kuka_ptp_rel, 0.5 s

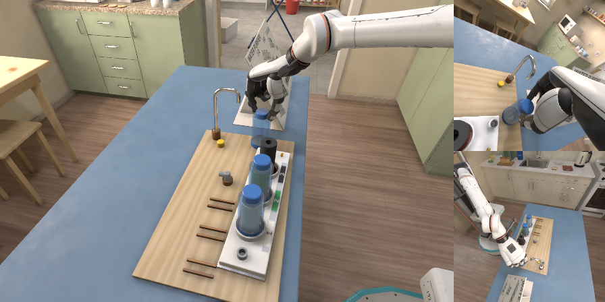R joints 39 23 84 -2 42 -25, 641 -412 145, 0 -1 -100, 87 -50 1, 23, tips 21 36 176, 22 98 178, 9 62 105, -14 57 94, -30 56 84. Torso joints 366. Base. Camera 543 294 606, 22 -72 -66, -96 -28 -2

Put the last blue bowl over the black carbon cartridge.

PTP_REL {A1 0.06, A2 0.07, A3 -0.09, A4 0.14, A5 0.15, A6 -0.14}
GRIP(4.4)
SET_thumb({thumb_x 1.2, thumb_y 8.7, thumb_z -1.7})
SET_index({index_x 1.3, index_y -8.8, index_z -1.7})
SET_middle({middle_x 0.3, middle_y -1.5, middle_z -4.9})
SET_ring({ring_x 0.1, ring_y -0.1, ring_z -4.0})
SET_little({little_x 0.6, little_y 0.1, little_z -4.0})
